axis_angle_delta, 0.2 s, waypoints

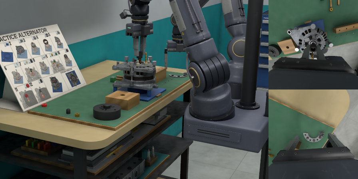R 388 -338 58, 0 0 -100, -88 -48 0, 104. L 422 3 181, 0 0 -100, -32 -95 0, 23. Base. Camera -387 1596 547, 44 -85 -28, -89 -46 1

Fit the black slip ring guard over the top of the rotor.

left position: 0.0 0.0 -0.3; rotation: -0.85 -0.52 -0.02 0.1; gripper: 0.0
base: 0.0 0.0 0.0
